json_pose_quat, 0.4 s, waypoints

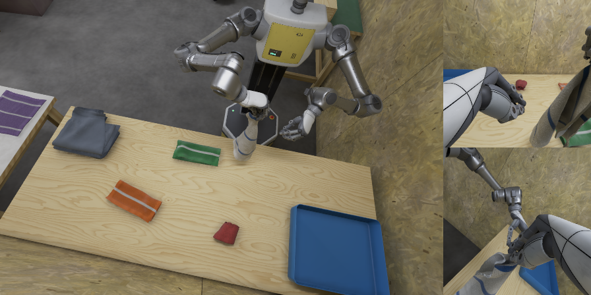R 621 -126 445, -1 23 -97, -12 96 23, 0, tips 17 44 135, 26 55 136, 6 56 135, -11 51 131. L 625 20 335, 11 -66 -74, -99 -9 -7, 0, tips 18 -46 133, 26 -56 136, 6 -54 135, -11 -55 131. Base. Camera 1136 -251 1150, -43 0 -90, -15 99 8
{"right": {"position": [0.621, -0.126, 0.445], "rotation": [0.000, -0.060, 0.991, 0.118], "gripper": 0.000, "thumb": [0.017, 0.044, 0.135], "index": [0.026, 0.055, 0.136], "middle": [0.006, 0.056, 0.135], "ring": [-0.011, 0.051, 0.131]}, "left": {"position": [0.625, 0.020, 0.335], "rotation": [0.216, 0.681, -0.639, 0.284], "gripper": 0.000, "thumb": [0.018, -0.046, 0.133], "index": [0.026, -0.056, 0.136], "middle": [0.006, -0.054, 0.135], "ring": [-0.011, -0.055, 0.131]}, "base": [0.000, 0.000, 0.000]}

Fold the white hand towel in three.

{"right": {"position": [0.614, -0.136, 0.431], "rotation": [-0.005, -0.006, 0.994, 0.113], "thumb": [0.024, 0.088, 0.107], "index": [0.017, 0.027, 0.121], "middle": [0.005, 0.043, 0.128], "ring": [-0.011, 0.052, 0.132]}, "left": {"position": [0.616, 0.030, 0.351], "rotation": [0.172, 0.659, -0.701, 0.210], "thumb": [0.018, -0.048, 0.133], "index": [0.025, -0.054, 0.136]}}
